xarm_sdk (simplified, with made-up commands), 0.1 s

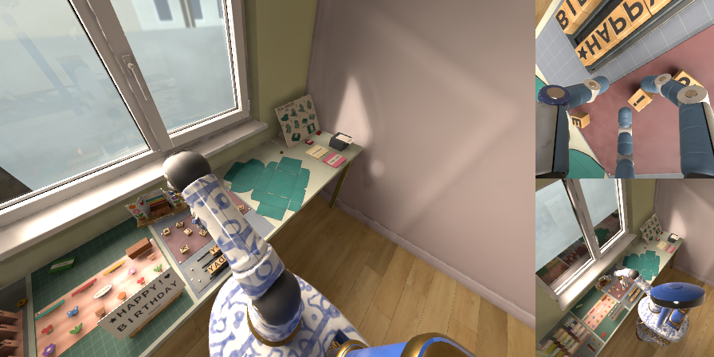R 480 -63 822, -40 -19 -90, 82 37 -44, 43, tips 0 -29 147, 26 15 147, -25 15 146. Base. Head -46 44. Camera -2 91 1536, 50 -52 -69, -72 -69 0
arm.set_servo_cartesian([479.8, -63.1, 821.5, -153.9, 0.3, 114.6])
arm.set_gripper_position(255)
arm.move_thumb(0.0, -29.1, 146.7)
arm.move_index(25.8, 14.8, 146.7)
arm.move_middle(-24.9, 15.0, 146.3)
base.move(0.0, 0.0, 0.0)
head.move(-46.0, 44.0)

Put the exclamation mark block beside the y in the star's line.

arm.set_servo_cartesian([488.7, -69.0, 818.3, -153.9, 0.3, 108.1])
arm.set_gripper_position(257)
arm.move_thumb(0.0, -29.2, 146.6)
arm.move_index(26.1, 14.9, 146.8)
arm.move_middle(-24.9, 14.9, 146.4)
